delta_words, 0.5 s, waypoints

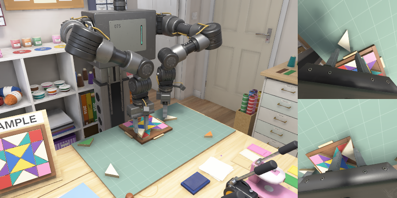R -35 538 849, 0 100 -1, -86 0 -51, 38. L 81 546 1014, 0 100 0, -7 0 -100, 49. Base. Camera 604, 0 42 91, 100 0 0

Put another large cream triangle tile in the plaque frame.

R left 30 down 10 away 49 ccw 9 close 6 L right 24 down 9 away 18 ccw 22 B500500500
